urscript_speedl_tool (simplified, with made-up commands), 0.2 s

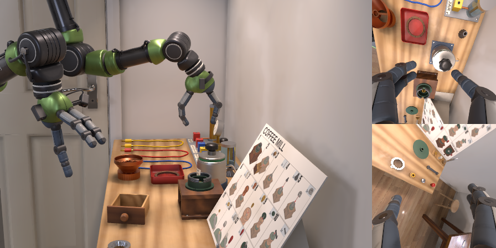R -214 296 991, 52 77 -37, 53 -63 -57, 126, tips 0 -75 146, 12 74 147, -12 74 147. L 44 334 1508, 0 100 -1, 99 0 16, 69, tips 0 43 145, 12 -42 147, -12 -42 146. Base. Camera 551, 0 22 97, 100 -1 0

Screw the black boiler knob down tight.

right: speedl(in_tool([0.000, 0.000, 0.000, 0.00, 0.00, 0.00]), a=5)
right: rq_move(0)
right: set_thumb([0.000, 0.000, 0.000])
right: set_index([0.000, 0.000, 0.000])
right: set_middle([0.000, 0.000, 0.000])
left: speedl(in_tool([0.079, -0.164, -0.073, 0.00, 0.00, 0.00]), a=5)
left: rq_move(114)
left: set_thumb([0.000, 0.000, 0.000])
left: set_index([0.000, 0.000, 0.000])
left: set_middle([0.000, 0.000, 0.000])
set_base([0.000, 0.000, 0.00])
